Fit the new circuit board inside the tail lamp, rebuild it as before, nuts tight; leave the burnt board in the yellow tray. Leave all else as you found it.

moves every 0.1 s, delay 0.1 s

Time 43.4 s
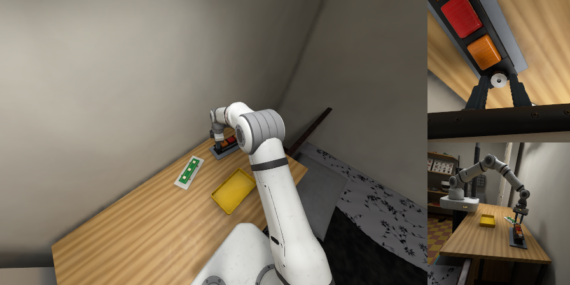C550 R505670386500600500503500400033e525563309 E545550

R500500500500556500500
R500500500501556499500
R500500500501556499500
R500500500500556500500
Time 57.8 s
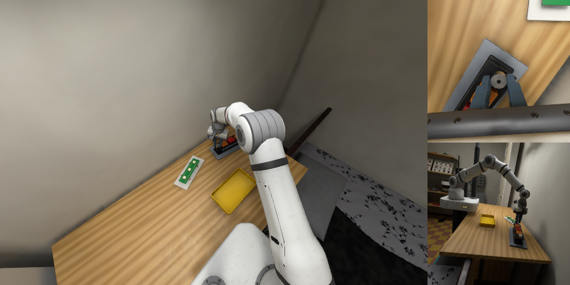C550 R505670386500600500403500523024e526564309 E545550

R500500501500444500500
R500500501500444501500
R500500501500444501500
R500500501500444500500
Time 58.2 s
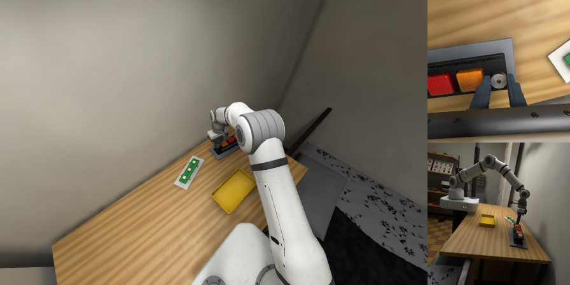C550 R506670386500600500418500443024e526563309 E545550

R500500501500444500500
R500500501500444500500
R500500501500444501500
R500500501499444501500
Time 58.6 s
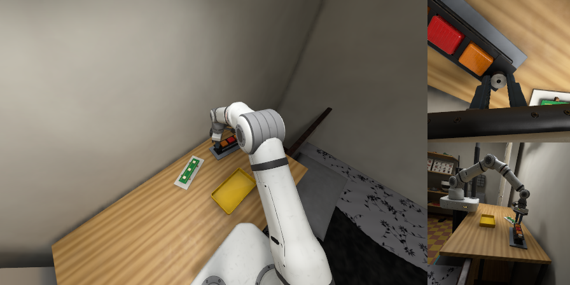C550 R506670386500600500487500401024e526563309 E545550

R500500501499445500500
R500500501500445500500
R500500500500444500500
R500500500500444501500
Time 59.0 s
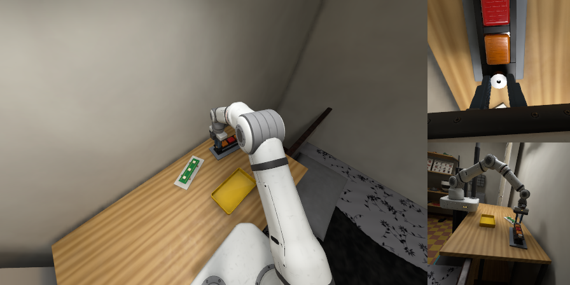C550 R506670386500600500564500424024e526564309 E545550

R500500500500444501500
R500500500500452500510
R500500500500490500508
R500500500500532500500
